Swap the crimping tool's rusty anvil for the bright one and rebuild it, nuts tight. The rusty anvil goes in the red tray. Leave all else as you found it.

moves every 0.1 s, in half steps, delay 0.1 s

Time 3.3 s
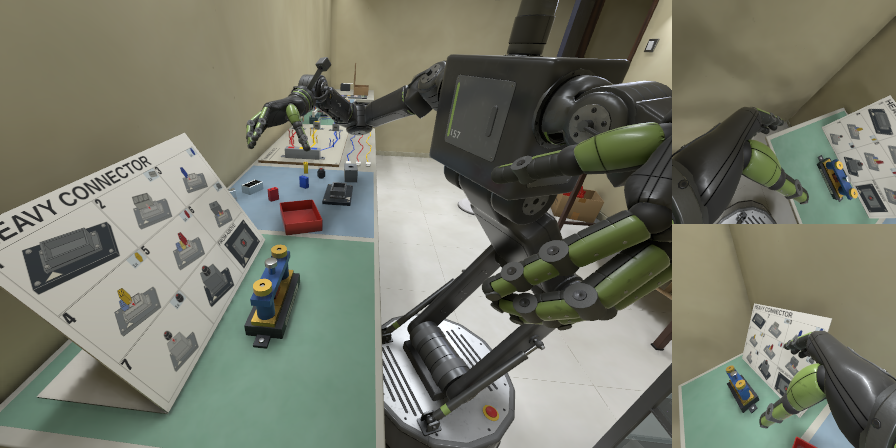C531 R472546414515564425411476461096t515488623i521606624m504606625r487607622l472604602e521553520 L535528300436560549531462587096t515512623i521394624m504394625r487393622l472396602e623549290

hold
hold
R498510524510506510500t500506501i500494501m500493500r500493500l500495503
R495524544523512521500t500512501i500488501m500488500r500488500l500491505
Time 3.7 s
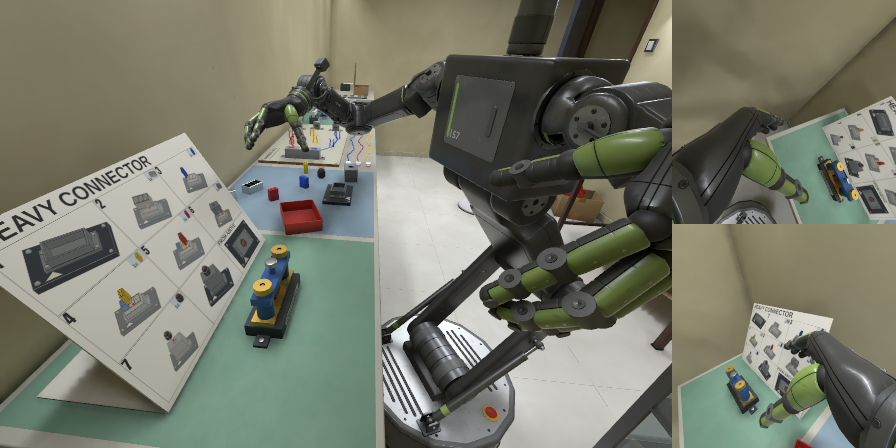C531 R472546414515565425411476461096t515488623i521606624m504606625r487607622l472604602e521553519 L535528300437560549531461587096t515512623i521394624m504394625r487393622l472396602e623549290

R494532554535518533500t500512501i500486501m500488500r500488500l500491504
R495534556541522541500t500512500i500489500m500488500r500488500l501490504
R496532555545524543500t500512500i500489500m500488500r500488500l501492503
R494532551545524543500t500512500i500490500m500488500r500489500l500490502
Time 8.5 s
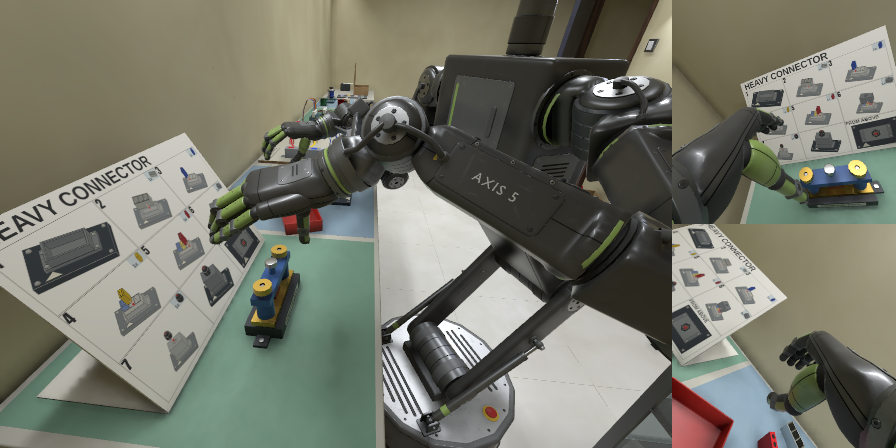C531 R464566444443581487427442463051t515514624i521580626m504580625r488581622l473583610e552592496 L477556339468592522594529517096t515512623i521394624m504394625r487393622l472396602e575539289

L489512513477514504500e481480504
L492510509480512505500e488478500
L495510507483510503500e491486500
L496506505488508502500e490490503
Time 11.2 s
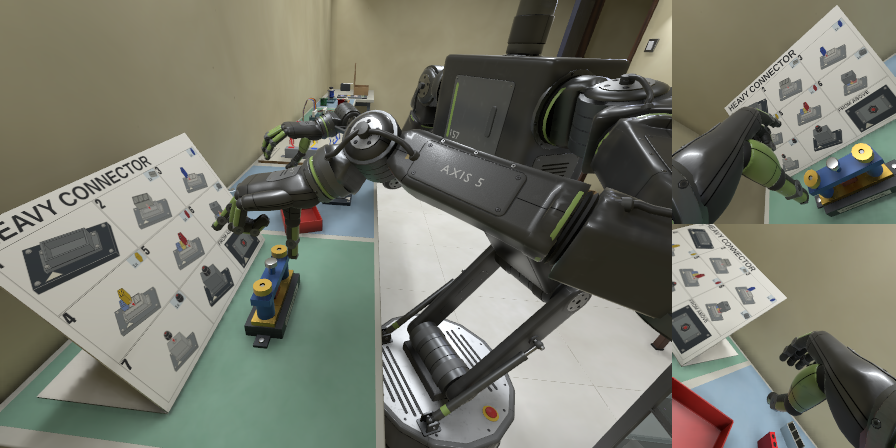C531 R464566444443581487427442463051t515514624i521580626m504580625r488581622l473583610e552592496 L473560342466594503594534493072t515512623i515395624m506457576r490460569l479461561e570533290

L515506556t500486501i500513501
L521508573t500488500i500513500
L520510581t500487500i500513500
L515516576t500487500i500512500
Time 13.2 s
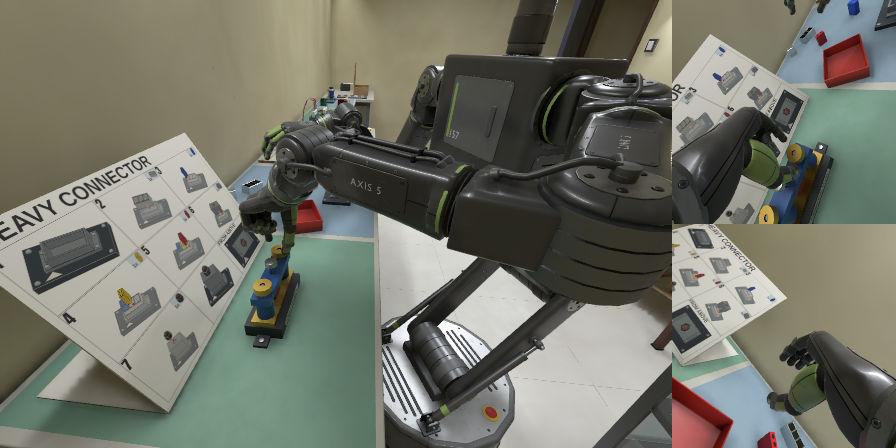C531 R464566444443581487427442463051t515514624i521580626m504580625r488581622l473583610e552592496 L476577364499600501569502427023t515479624i515427625m506456575r490460566l479461560e552530301

L504516500
L503508498t500495500i500505500
Lt500495500i500505500
Lt500496500i500501500
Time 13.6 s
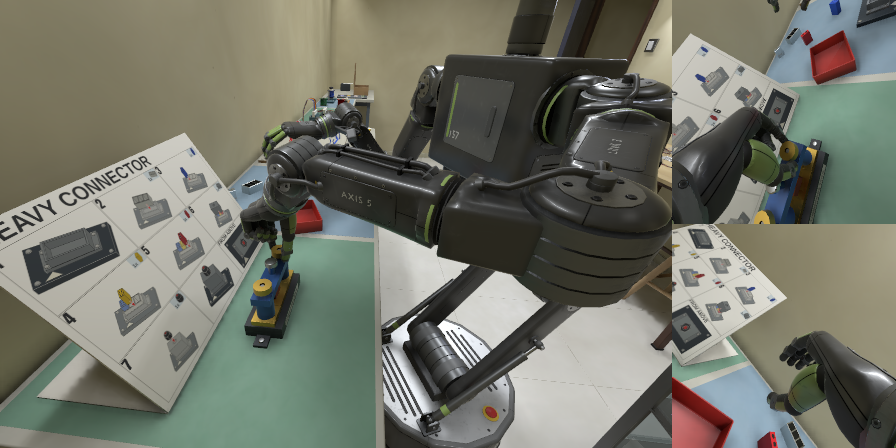C531 R464566444443581487427442463051t515514624i521580626m504580625r488581622l473583610e552592496 L476581364500600500565500424016t515475624i515431626m506457575r490460566l479461560e551532302

Lt500498500
L503498501t501495498i501507498m500500499r500500499l500500499
L503498501500488500500t501489497i502515496m500500497r500500497l501500497
L503498501500458500500t501483495i502519494
L504496503500434500500i502518495m500500497r500500497l501499497e507510496
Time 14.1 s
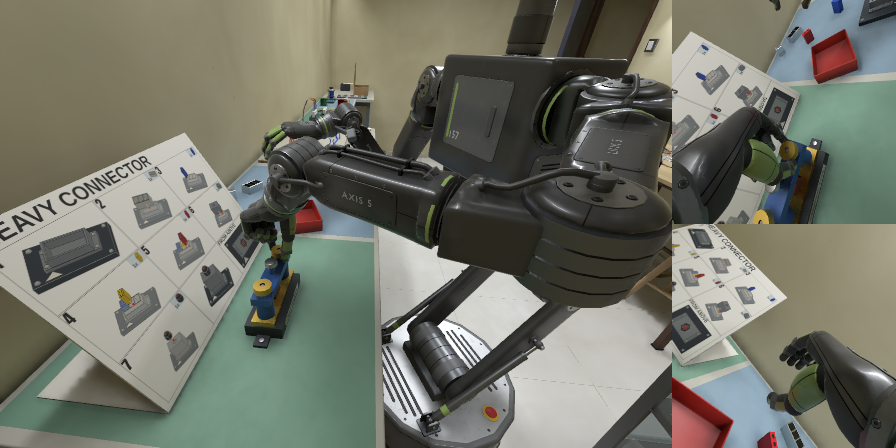C531 R464566444443581487427442463051t515514624i521580626m504580625r488581622l473583610e552592496 L476581364500600500568500426013t515472624i516433625m506456574r490460565l479461559e551532301

L504496503500424500500t503484495m500500497r500500497l501500497e505540504
L504496503501414502500m500500497r500500497l500500498e492544518
L501496502501408502500m500500497r500500497l500500498
L499494503500398500500t507484496i502516495m500500497r500500497l500500498
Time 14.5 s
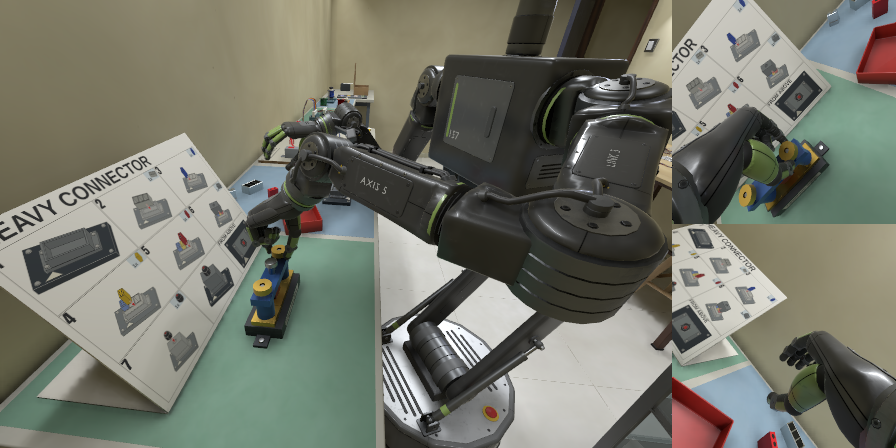C531 R464566444443581487427442463051t515514624i521580626m504580625r488581622l473583610e552592496 L476581364500600500596500473011t511472624i515434625m506456570r490460561l479461555e552537302

L501494502500388500500t508486497i502514496
L504498503497438515500t504493499i501506499m500500499r500499500e473512534
L505504504491518533500t498500499i500499500m500500502r500500502l500500501
L517508502492562543500t499501499i500497500
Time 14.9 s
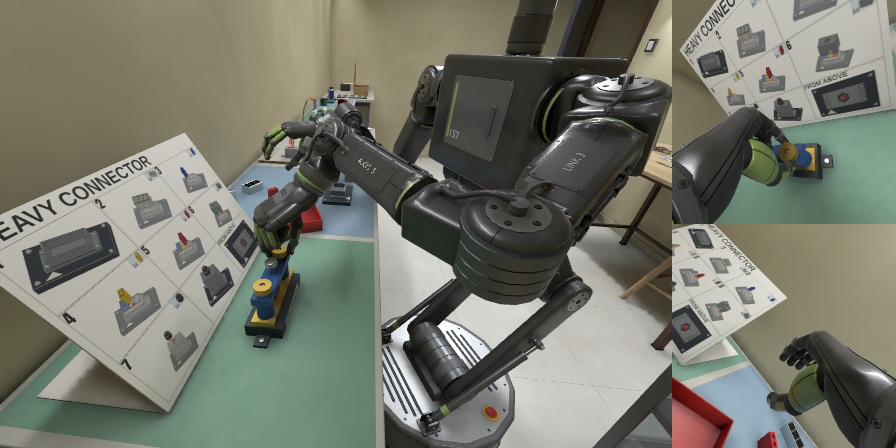C531 R464566444443581487427442463051t515514624i521580626m504580625r488581622l473583610e552592496 L476581364496600499593504537012t512473624i516435625m506456567r490460559l479461553e545541310

L532512496496574546500t499503500i500495500e597514423
L535510485497554531500t501508501i500491500m500500502r500500502l500500502e587504435
L534506474499526514500t502508501i500494500m500500504r500499503l500500504e562496458
L533500472t503505500i500500499m500500504r500499504
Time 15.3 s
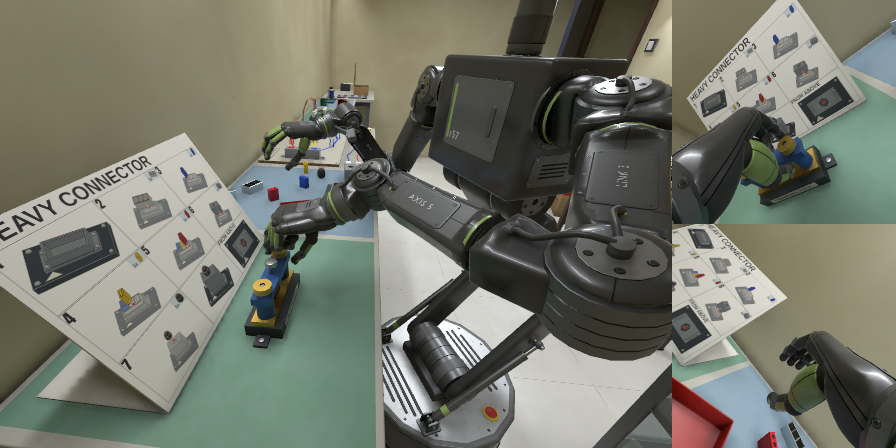C531 R464566444443581487427442463051t515514624i521580626m504580625r488581622l473583610e552592496 L479583363467594502594533495023t511477624i515422626m506456569r490461561l479461555e561543297

L536498475t503502500i500505499m500500503l501501502
L545498498i500508499r500500502l500500502
L552498528i501508499m500500501l500500501
L530498550i501503500l500500501
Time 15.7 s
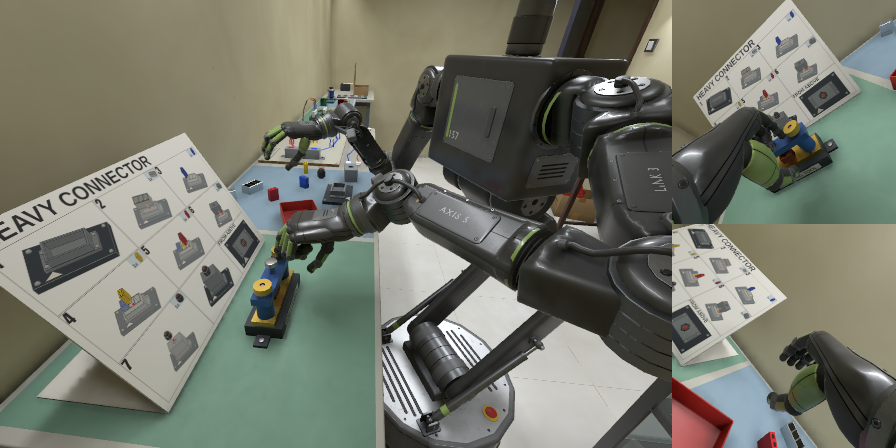C531 R464566444443581487427442463051t515514624i521580626m504580625r488581622l473583610e552592496 L486583359465594503593535492028t514482624i515422625m506456573r490460565l479461559e569542292

L492498559i500500501
L466500537e452504529
L456498504
L461498480
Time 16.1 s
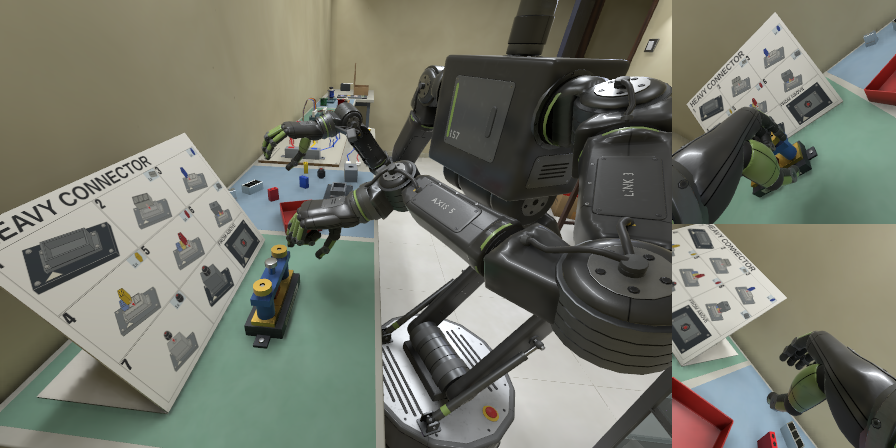C531 R464566444443581487427442463051t515514624i521580626m504580625r488581622l473583610e552592496 L487583369466594503593535492027t515482624i515424626m506456574r490460566l479461559e562545297

L473498469
L489498460
L505498451
L520498454i498505499
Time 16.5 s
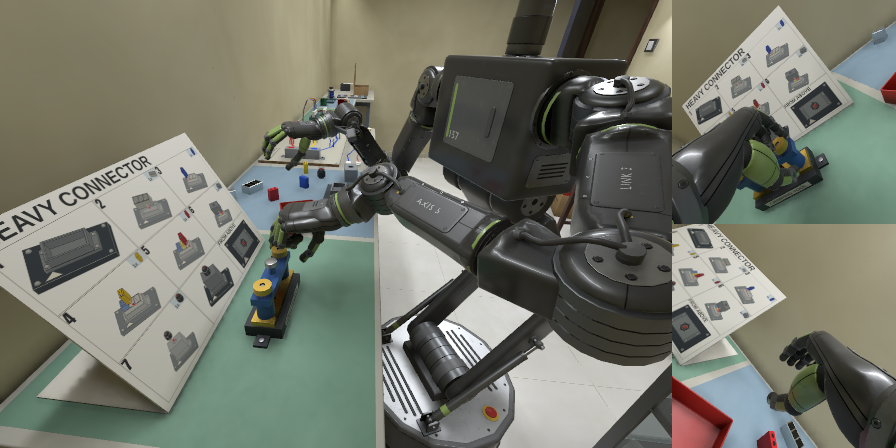C531 R464566445443581487427442463051t515514624i521580626m504580625r488581622l473583610e552592496 L480583365466594504593534491029t515482624i517419626m506456574r490460566l479461559e562543297

L536498466i498509499
L548496496i500510499
L553496530e506506499
L528498551i501500500
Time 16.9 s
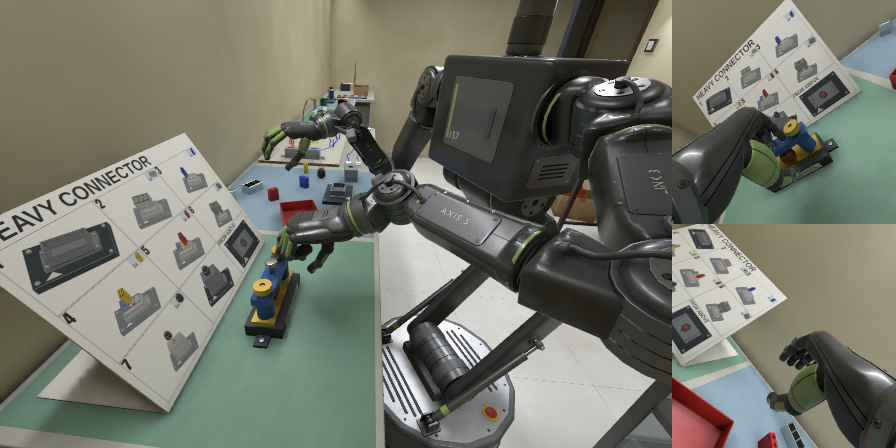C531 R464566444443581487427442463051t515514624i521580626m504580625r488581622l473583610e552592496 L487583359466594503593535492027t515482624i514424625m507456574r490460566l479461559e570543292

L492500559
L468500536
L456498504i500499500
L461498480
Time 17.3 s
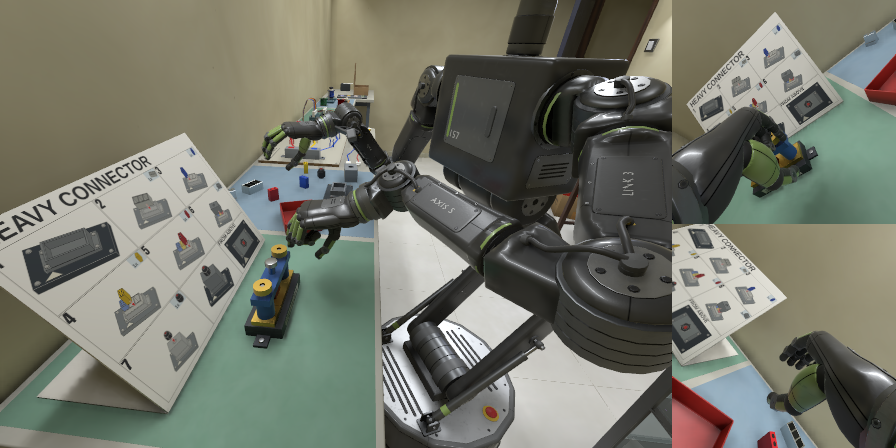C531 R464566445443581487427442463051t515514624i521580626m504580625r488581622l473583610e552592496 L486583369466594503594534492027t515482624i515425625m507456574r490460566l479461559e562546297

L473496469
L489498460
L503498452i498499500e527482478
L522498453
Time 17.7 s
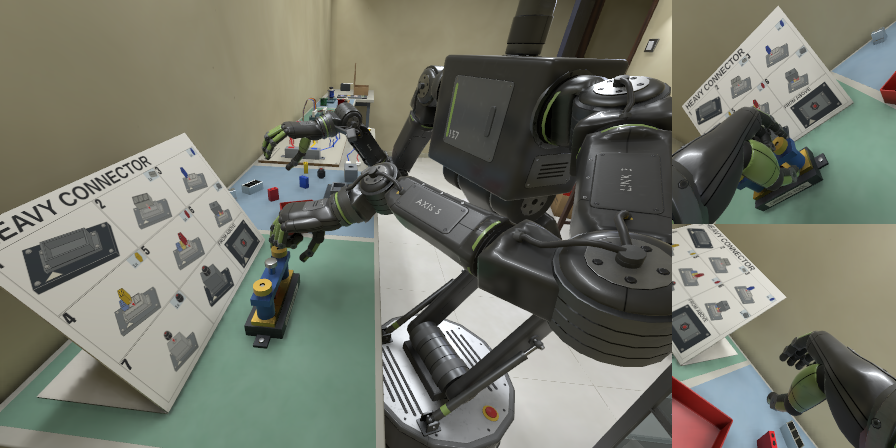C531 R464566445443581487427442463051t515514624i521580626m504580625r488581622l473583610e552592496 L480583365466594504593534491029t515482624i517420626m507456574r490460566l479461559e562544297

L538496465i498509500
L548496496i499510500
L552496528i500506500
L528498551i501501500
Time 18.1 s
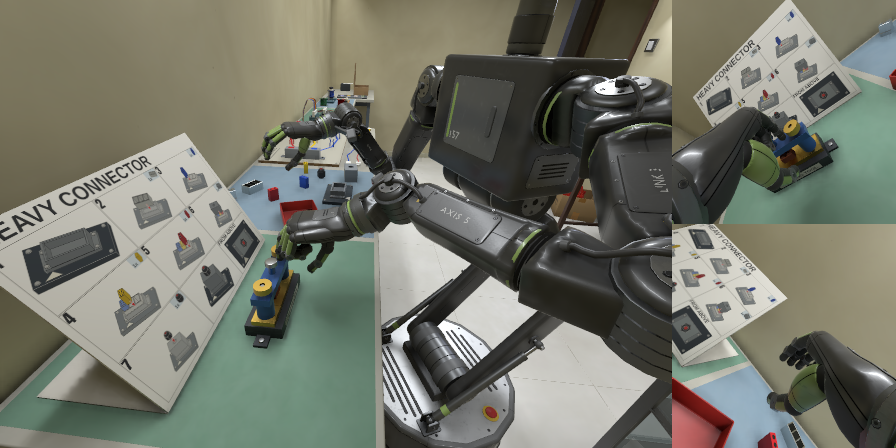C531 R465566444443581487427442463051t515514624i521580626m504580625r488581622l473583610e552592496 L487583359466594503593535492027t515482624i514424625m507456574r490460566l479461559e569542292

L492500559i501499500
L469500538e454506528
L456498504i500499500
L461498480
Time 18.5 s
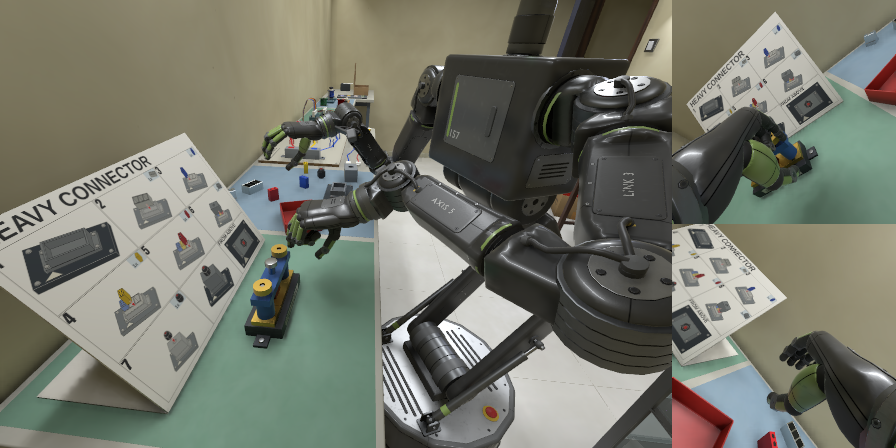C531 R464566444443581487427442463051t515514624i521580626m504580625r488581622l473583610e552592496 L487583369466594503594534492027t515482624i515425626m507456574r490460566l479461559e562546297

L474498471
L489498460i499498500
L503498452
L511498462
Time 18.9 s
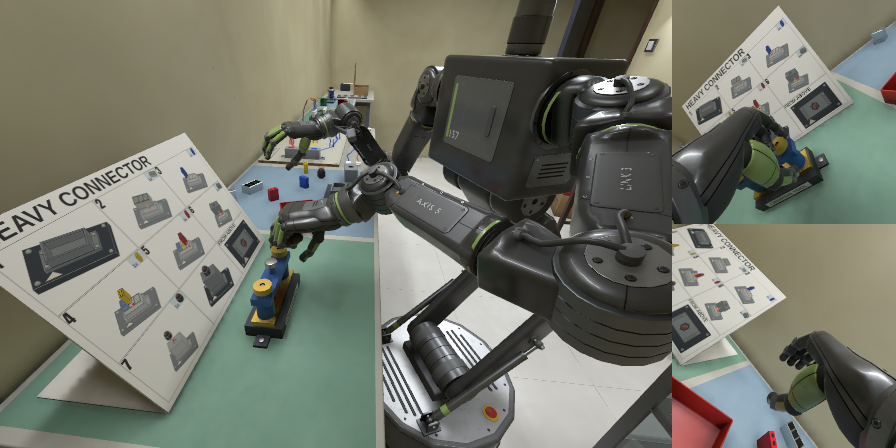C531 R464566445443581487427442463051t515514624i521580626m504580625r488581622l473583610e552592496 L480583365466594504593534491029t515482624i516419626m507456574r490460566l479461559e562544297

L513498481i499508499
Li500509499
Li500509499
Li501509499
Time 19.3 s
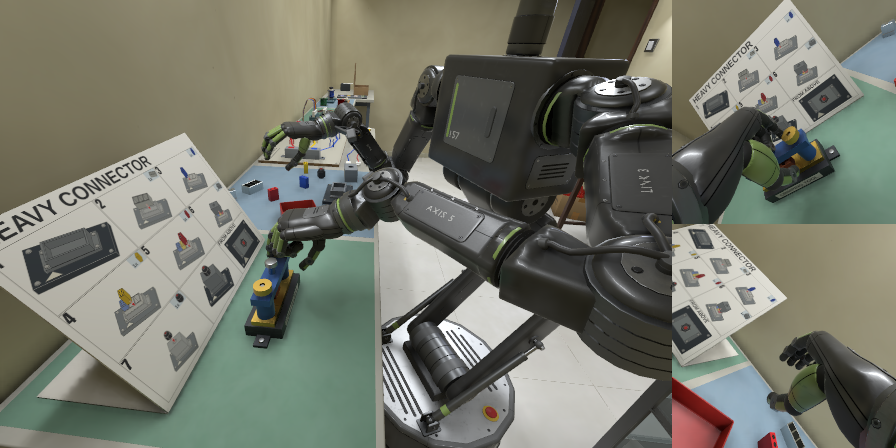C531 R464566444443581487427442463051t515514624i521580626m504580625r488581622l473583610e552592496 L481583360466594503593535492029t515482624i514420625m507456574r490460566l479461559e566543294

hold
Li502508500
Li502508500
Li502508500
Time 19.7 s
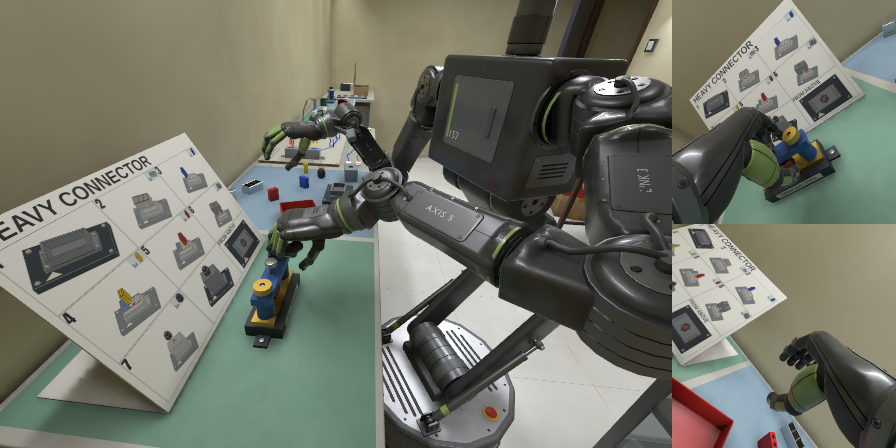C531 R464566444443581487427442463051t515514624i521580626m504580625r488581622l473583610e552592496 L481583360465594503594535492028t515482624i514422625m507456574r490460566l479461559e566543294

L513500499
L526500490
L541498495i502508499
L552498519e514500492
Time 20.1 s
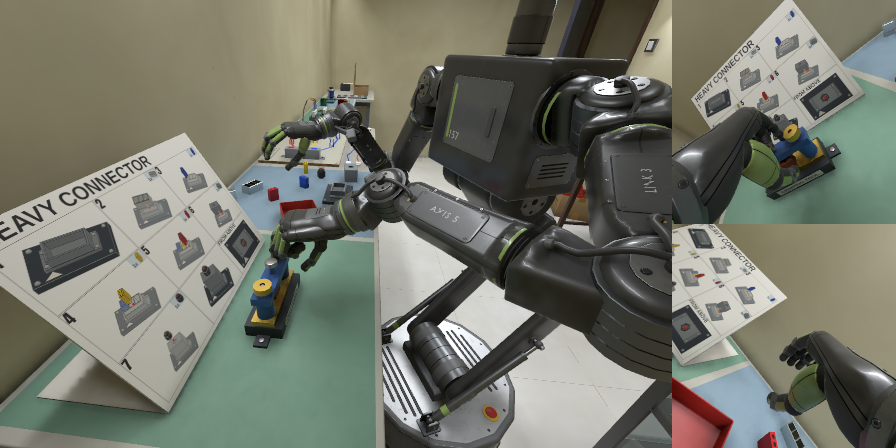C531 R464566444443581487427442463051t515514624i521580626m504580625r488581622l473583610e552592496 L483583359465594503594535492026t515482624i514425625m507456574r490460566l479461559e568543293

L538498543i500497500
L505498557i499494501
L475498546i499494501
L458498515
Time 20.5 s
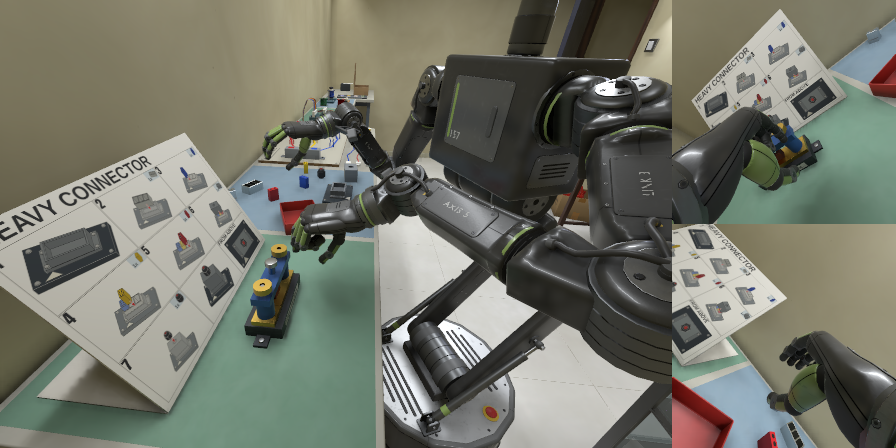C531 R465566444443581487427442463051t515514624i521580626m504580625r488581622l473583610e552592496 L489583366465594503593535492025t515482624i516427625m507456574r490460566l479461559e565545295

L458498487
L470498471
L483498461
L501498456i498498500
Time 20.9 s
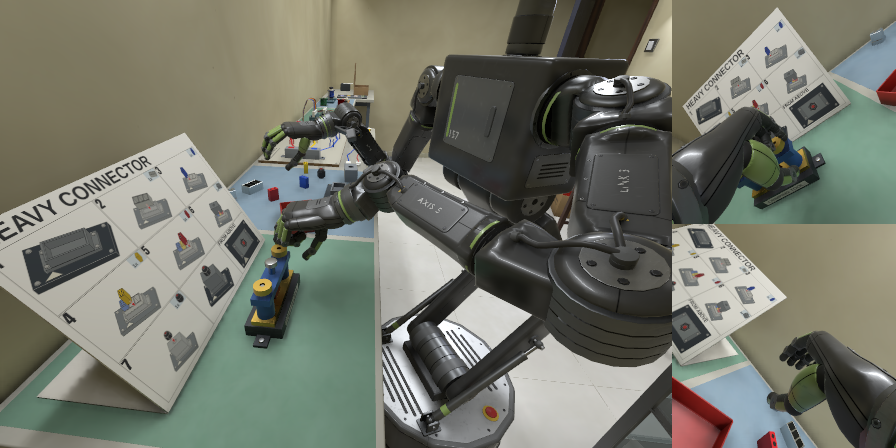C531 R464566445443581487427442463051t515514624i521580626m504580625r488581622l473583610e552592496 L481583367466594504594534491026t515482624i516425626m507456574r490460566l479461559e561545298

L517498456i498502499
L533498465i499506499e536486475
L544498489i500508499
L552496519
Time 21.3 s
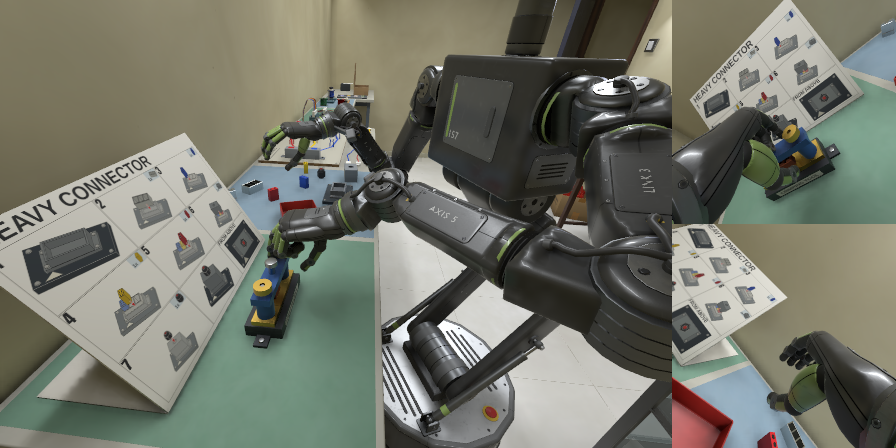C531 R464566444443581487427442463051t515514624i521580626m504580625r488581622l473583610e552592496 L483583359466594503594534492028t515482624i514421625m507456574r490460566l479461559e568542293

L538498543i500501500
L503498558
L475498549i500499500
L459498516e465496520
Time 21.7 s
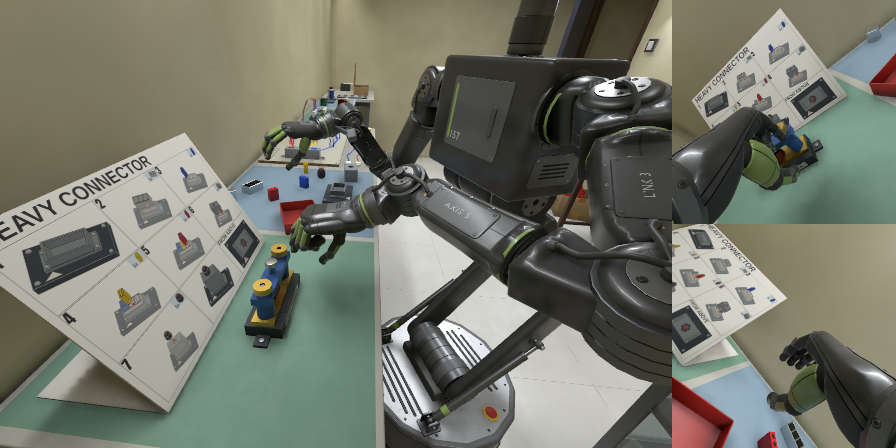C531 R465566444443581487427442463051t515514624i521580626m504580625r488581622l473583610e552592496 L489583366465594503593535492027t515482624i514425625m507456574r490460566l479461559e566545295

L458498487
L470498471
L485498460i500497501
L498500451
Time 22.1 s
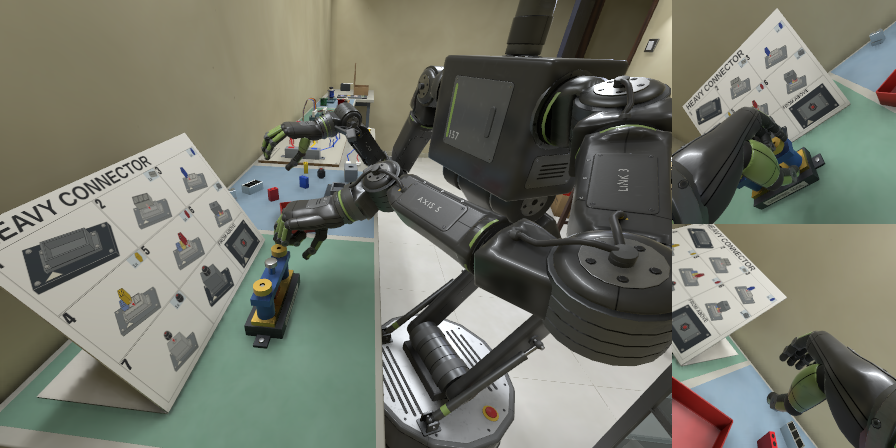C531 R464566445443581487427442463051t515514624i521580626m504580625r488581622l473583610e552592496 L481583367466594504593534491026t515482624i516426625m507456574r490460566l479461559e561544298

L515498453i498503500
L531498462i498508499
L545498486i499509499
L553498521i500506500
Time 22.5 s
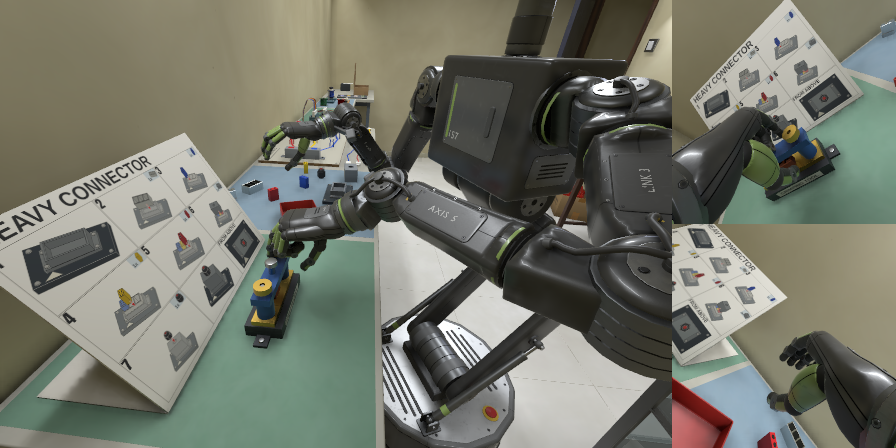C531 R464566444443581487427442463051t515514624i521580626m504580625r488581622l473583610e552592496 L483583359466594503594534492029t515482624i514420626m507456574r490460566l479461559e568542293

L537496546i500501500e485512513
L503498558i501499500e455512530
L474498547
L459500514
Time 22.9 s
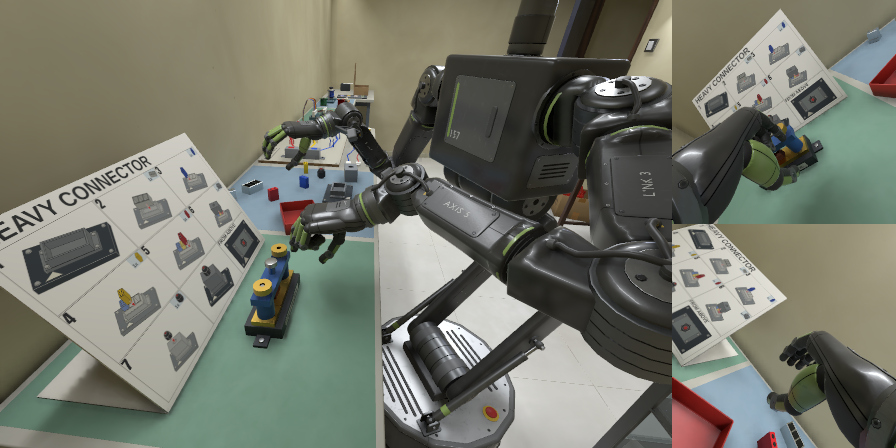C531 R465566444443581487427442463051t515514624i521580626m504580625r488581622l473583610e552592496 L489583366465594503593535492027t515482624i514425625m507456574r490460566l479461559e565545295

L460498486
L470496471
L484498463
L497498454i497497500
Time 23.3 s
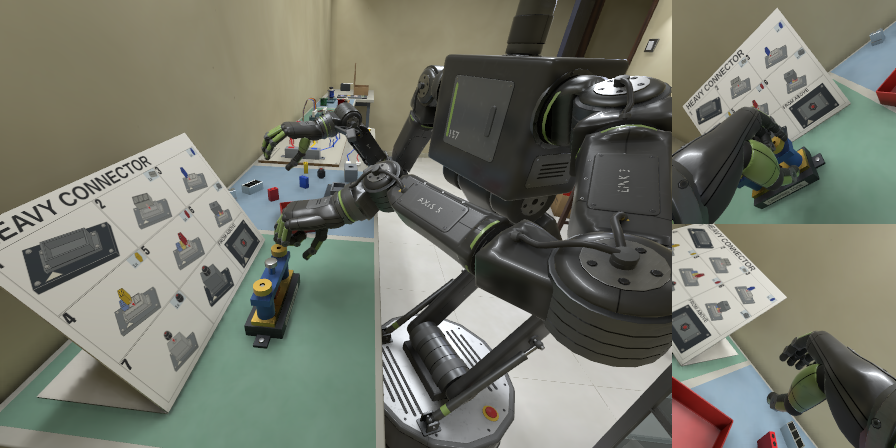C531 R464566445443581487427442463051t515514624i521580626m504580625r488581622l473583610e552592496 L481583367466594504594534491026t515482624i517426625m507456574r490460566l479461559e561545298

L515498453i497502500
L533498461i498507500
L545498486i500509500
L552496519e512500493
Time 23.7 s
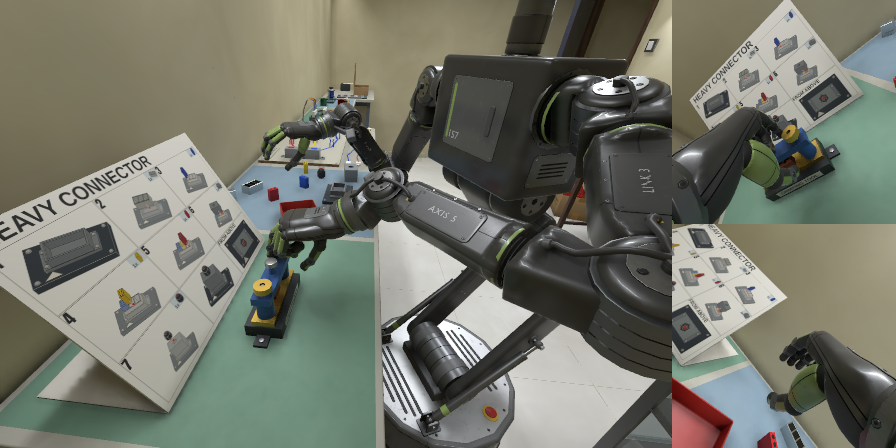C531 R464566444443581487427442463051t515514624i521580626m504580625r488581622l473583610e552592496 L483583359466594503594534492029t515482624i514420626m507456574r490460566l479461559e568543293

L537496546i500501500
L503498558i500499500
L474500547
L459500514
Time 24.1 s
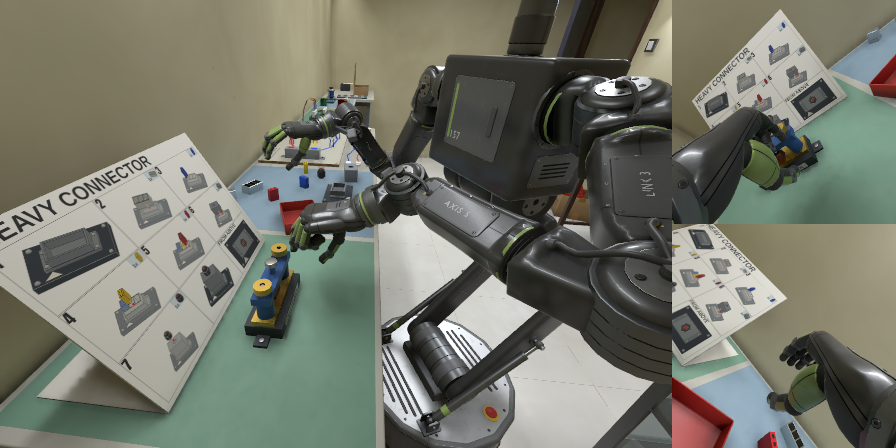C531 R465566444443581487427442463051t515514624i521580626m504580625r488581622l473583610e552592496 L489583366465594503593535492027t515482624i514424626m507456574r490460566l479461559e565545295

L460498486
L470496471
L484498463
L499498453
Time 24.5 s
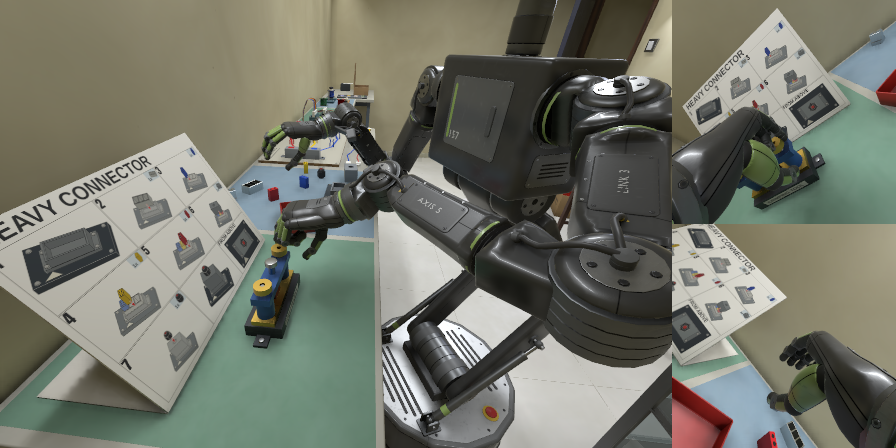C531 R464566445443581487427442463051t515514624i521580626m504580625r488581622l473583610e552592496 L481583367466594504593534491026t515482624i516425626m507456574r490460566l479461559e561545298

L510498457
L513498474i499507499
Li500508499
L505498502i501508499
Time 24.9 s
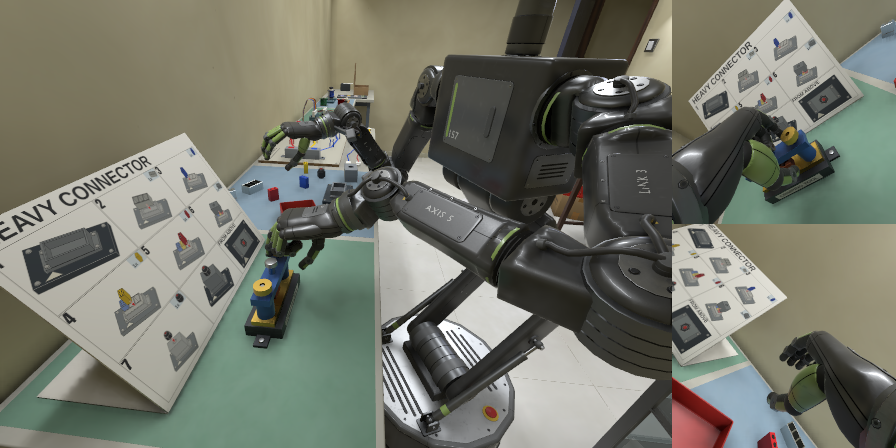C531 R464566444443581487427442463051t515514624i521580626m504580625r488581622l473583610e552592496 L481583360466594503594534492029t515482624i514419626m507456574r490460566l479461559e566543294

Li501508499
hold
L512498498i502507500e506492494
L525496488i502507500
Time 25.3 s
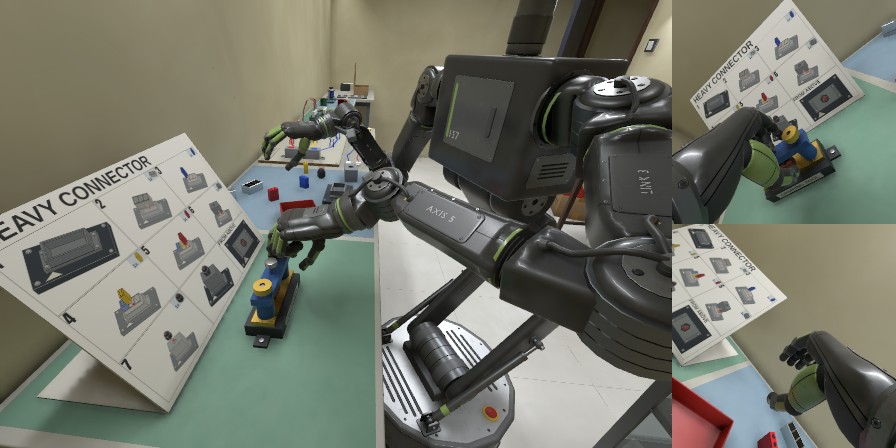C531 R464566444443581487427442463051t515514624i521580626m504580625r488581622l473583610e552592496 L481583360466594503594535492028t515482624i514422625m507456574r490460566l479461559e566544294

L541496495i502507500
L551498522
L536498544i500497500
L505498557i499495500
